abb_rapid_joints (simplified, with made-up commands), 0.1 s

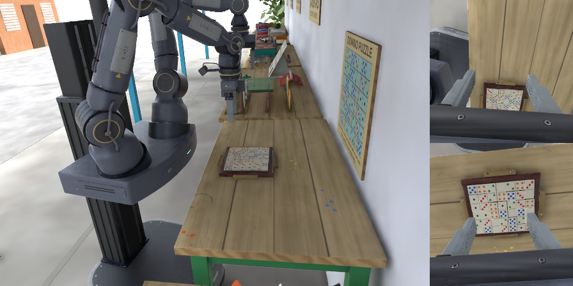R joints -51 39 -2 96 -13 62 46, 337 96 182, -1 0 -100, -20 98 0, 70. L joints 8 -12 -5 108 -21 79 -88, 297 360 281, 0 0 -100, 98 20 0, 70. Torso joints 397. Base. Camera 660 -826 518, -36 84 -41, 93 36 -8
T_ROB_R: MoveAbsJ [-51.4,38.6,-1.8,96.1,-13.1,61.7,46.5], v10, fine, tool0;
T_ROB_R: g_MoveTo 69.6;
T_ROB_L: MoveAbsJ [8.2,-11.5,-4.9,108.4,-21.0,78.9,-88.3], v10, fine, tool0;
T_ROB_L: g_MoveTo 70.3;
Set_torso [396.8];
Set_base [0.0,0.0,0.0];

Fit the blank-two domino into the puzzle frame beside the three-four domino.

Stop;
